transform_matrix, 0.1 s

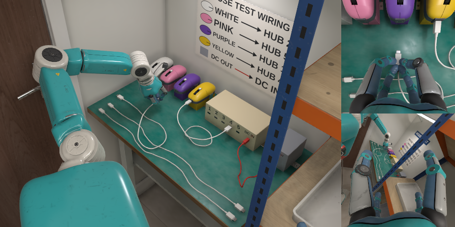R 338 -195 380, 20 97 -15, 97 -21 -9, 126, tips 0 -73 123, 72 0 123, 0 72 123, -72 0 123. L 383 635 60, 34 14 -93, 88 -41 25, 6, tips 0 12 122, 14 0 123, 0 -7 122, -7 0 122. Base. Camera 31 -413 1011, 26 68 -68, 93 -37 0
right matrix: 0.120 0.973 0.196 0.338 0.131 -0.211 0.969 -0.195 0.984 -0.091 -0.153 0.380; gripper: 0.126; thumb: 0.000 -0.073 0.123; index: 0.072 0.000 0.123; middle: 0.000 0.072 0.123; ring: -0.072 0.000 0.123
left matrix: 0.343 0.877 0.337 0.383 0.901 -0.408 0.144 0.635 0.264 0.255 -0.930 0.060; gripper: 0.006; thumb: 0.000 0.012 0.122; index: 0.014 0.000 0.123; middle: 0.000 -0.007 0.122; ring: -0.007 0.000 0.122
base: 0.000 0.000 0.000

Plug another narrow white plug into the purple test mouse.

right matrix: 0.120 0.973 0.195 0.338 0.131 -0.211 0.969 -0.195 0.984 -0.091 -0.153 0.380
left matrix: 0.342 0.887 0.309 0.396 0.908 -0.398 0.136 0.639 0.243 0.234 -0.941 0.059; gripper: 0.000; thumb: 0.000 -0.014 0.102; index: -0.023 0.000 0.090; middle: 0.000 0.028 0.088; ring: 0.027 0.000 0.088
